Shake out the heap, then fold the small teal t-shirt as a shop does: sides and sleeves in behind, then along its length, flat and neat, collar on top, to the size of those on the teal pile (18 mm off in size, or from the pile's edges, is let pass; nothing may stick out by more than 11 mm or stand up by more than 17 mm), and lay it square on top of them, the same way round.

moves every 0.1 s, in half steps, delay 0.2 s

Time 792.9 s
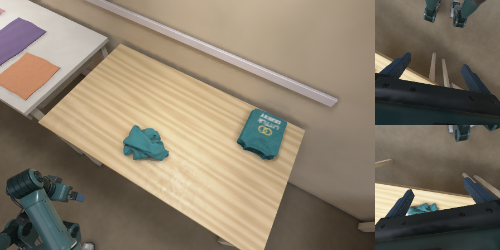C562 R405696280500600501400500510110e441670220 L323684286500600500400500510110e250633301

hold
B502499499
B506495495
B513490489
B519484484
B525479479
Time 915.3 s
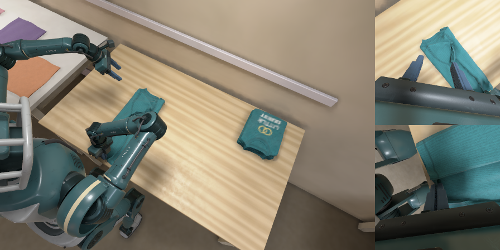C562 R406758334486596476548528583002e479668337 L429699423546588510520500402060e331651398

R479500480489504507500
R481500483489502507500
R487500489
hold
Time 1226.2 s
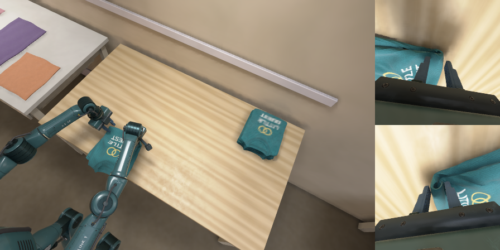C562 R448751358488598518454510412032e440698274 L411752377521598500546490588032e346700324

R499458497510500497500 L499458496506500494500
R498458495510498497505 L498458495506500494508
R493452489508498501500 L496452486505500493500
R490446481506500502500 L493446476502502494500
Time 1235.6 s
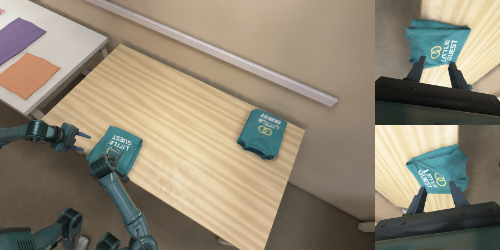C562 R432725321490587548458540419050e477708237 L397725340545588519542461582050e302708332

R479528458530496494500 L482528454520504479500
R484536467532494494500 L486534461521506478500
R492544476532492494500 L489542471523508476500
R492548480532492492500 L492546474525508477500e446556462
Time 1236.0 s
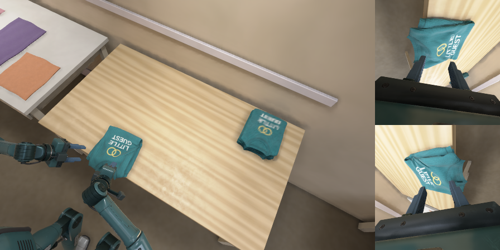C562 R428731312492575566462559428050e481715222 L393730330558575530537442572050e291716328

R492546480531492492500 L492544474524508479500e451568453
R493538483525492494500e492532438 L493534478519508481500e458562451
R495530485521494495500e488534449 L493528485515506486500e465548456
R496524488517494495500e486534457 L496522486513506488500e476556449
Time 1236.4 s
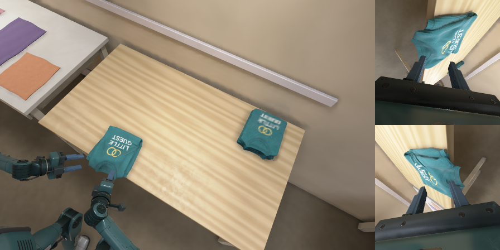C562 R426740307491559580469575442050e481722207 L391740324571559538531425558050e280729319

R495524490515494495500e482534460 L500520483513506488500e488592419
R498524495512498496500e478540467 L507518487512504489500e515628378
R498524499508500496500e470550472 L500522500508500494500e539638342
R496524501505498498500e451570472 L495526507505498498500e557618327
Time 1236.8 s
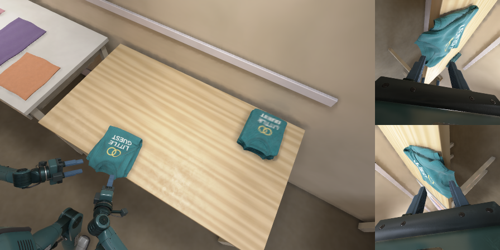C562 R425745305489549587475583450050e477730199 L391744321578548540526417549050e278747302

R498526499505498498500e426590463 L494530506505496498500e565588328
R500536500508500496500e394604452 L496538505510496497500e562556337
R503548499510502495500e374600447 L497546503512498496500e534526374
R501552498511502493500e378576450 L499548502513500494500e503506418
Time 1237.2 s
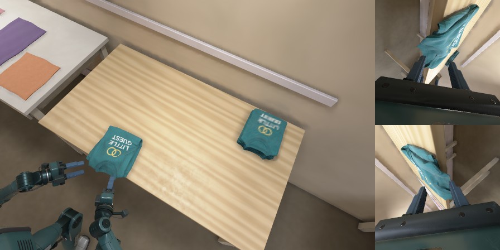C562 R424750305489544589477586454050e462748191 L390750321579544542523414545050e290767267

R501548498511500493500e404548460 L500544500511500493500
R500530500e446524479 L501528498508498496500
R500512500503500499500e479508493
Re496502499 L502500501500500500500
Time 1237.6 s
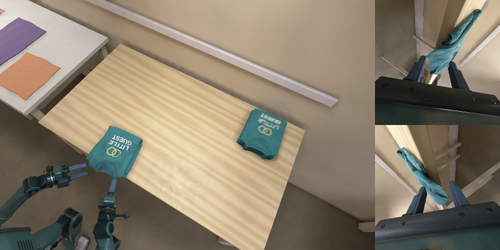C562 R425760305491537592480590462050e442759183 L390760322581537546520410538050e289767254

hold
L500500500
hold
hold
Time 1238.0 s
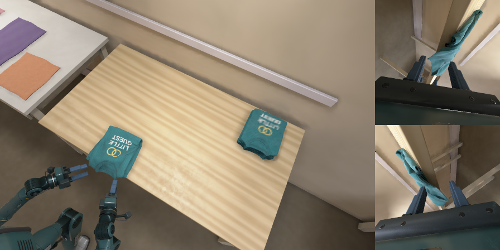C562 R425760305492537593480591462050e442759183 L390760322580537547520409537050e289767254

R498498499
hold
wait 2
R502498505500500500522 L506502502500500500530
R503496510e492506510 L511506504
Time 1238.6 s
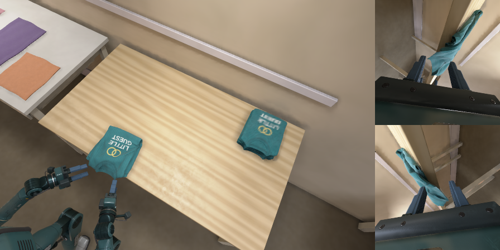C562 R425760305492537593480591462050e442759183 L390760322580537547520409538050e289767254

R505494510e487508512 L513508505e519504494
R507496511e490508511 L513506507e520504492
R509498516 L511504512
R512498521 L512502519
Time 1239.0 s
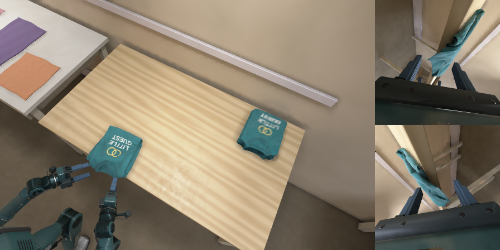C562 R426759307492537593480591463072e440761185 L392761322581537547520409537076e293768254

R513498524 L511500523
R512500526 L513500524
R512500526 L511500523
R513500524 L511500523
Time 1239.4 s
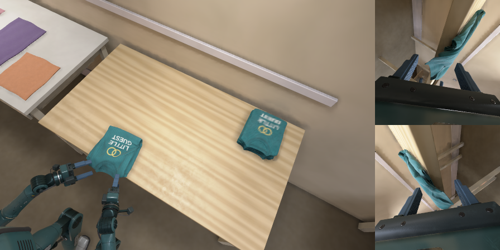C562 R428759311492537593480591462072e441761190 L395761327581537546520409538080e296768258

R513498524 L513498524
R511498523500500500476e514496522 L512498521500500500472
R506494513 L505492510
R502490501 L500488500
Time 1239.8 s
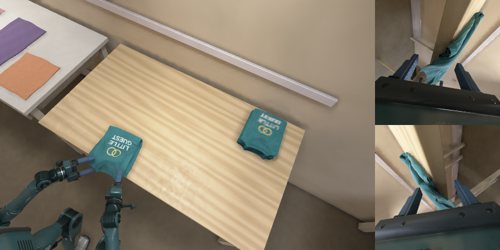C562 R431759317492537593480591463072e443761195 L397761331581537546520409538080e299768262

R498486495 L498484495
R498486495500500500475 L498484495500500500466
R498488495 L498486495
R498490495 L497486497
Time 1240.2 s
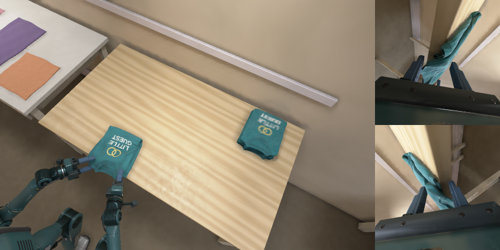C562 R431756317492537593480591462043e444761196 L397759332581537546520409538048e300768262

R499492497 L497488497
R499494497 L499488497
L499494497
Le496500505
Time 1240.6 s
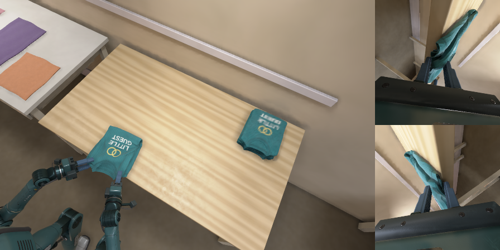C562 R431754316492537593480591462028e444761196 L397756331581537546520409538028e300769262

L500500500
R500498500
hold
hold
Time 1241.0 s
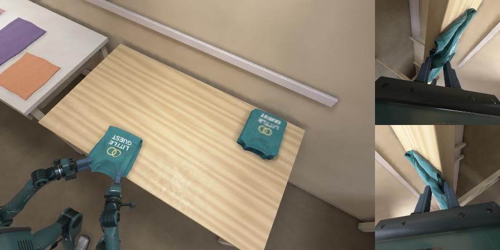C562 R430754316492537593480591462028e444761196 L397755331581537546520409537028e300769263

R501496503500500500489 L500494500500500500487
R502494505500500500490 L500490500500500500490
R502494505500500500490 L500490500500500500490
R501498503500500500491 L499496497500500500491
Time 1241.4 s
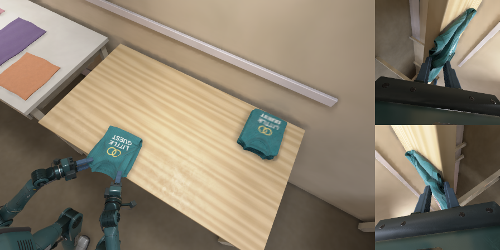C562 R431753316492537593480591462020e444761197 L397754331581537546520409537019e301769263

R500500500500500500491 L499498497500500500492
R500500500500500500495
L500500500500500500495
R500498500 L500500500
